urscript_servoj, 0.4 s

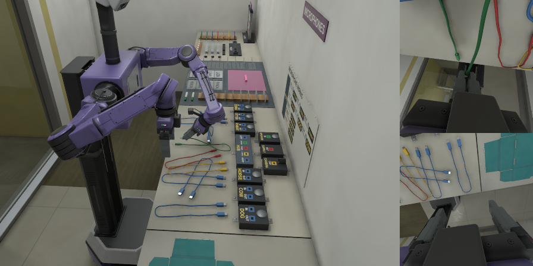R joints 78 98 129 120 -14 -148 86, 346 -429 330, 0 0 -100, 0 -100 0, 94. L joints 100 0 51 76 -1 -103 77, 362 0 85, -67 12 -73, -16 -99 -2, 10. Torso joints 766. Base. Camera 508 -1311 951, -5 84 -54, 100 6 0
servoj([1.3575, 1.7071, 2.2595, 2.0928, -0.2502, -2.5747, 1.4935]) # right
rq_move(0) # right
servoj([1.7502, -0.0059, 0.8898, 1.3210, -0.0104, -1.7951, 1.3408]) # left
rq_move(229) # left
set_torso([0.766])
set_base([0.000, 0.000, 0.0000])

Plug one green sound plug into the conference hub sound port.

servoj([1.3576, 1.7071, 2.2590, 2.0934, -0.2513, -2.5736, 1.4933]) # right
servoj([1.9815, 0.0639, 0.8553, 1.5092, -0.5290, -1.3255, 1.3382]) # left
rq_move(255) # left
set_base([0.000, 0.000, 0.0004])
